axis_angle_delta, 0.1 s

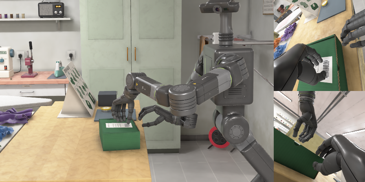R 375 -2 70, 89 3 -45, 45 1 89, 20, tips 15 29 124, 21 64 125, 4 64 125, -12 65 122, -28 67 109. L 454 79 99, 3 -2 -100, -51 86 -3, 24, tips 15 -28 124, 21 -68 125, 4 -67 125, -12 -68 122, -27 -70 109. Base. Camera 468 1941 581, -3 -98 -19, -100 4 -1

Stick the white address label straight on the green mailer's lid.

right position: 0.3 -3.2 0.9; rotation: -0.12 -0.70 -0.70 0.1; gripper: 2.5; thumb: 0.0 -0.2 0.0; index: 0.0 0.2 0.0; middle: 0.0 0.2 0.0; ring: 0.0 0.2 0.0; little: 0.0 0.2 0.0
left position: -0.5 -0.2 -1.0; rotation: -0.23 0.95 0.20 0.6; gripper: 2.2; thumb: 0.0 -0.1 0.0; index: 0.0 0.1 0.0; middle: 0.0 0.0 0.0; ring: 0.0 0.0 0.0; little: 0.0 0.0 0.0
base: 0.0 0.0 0.0
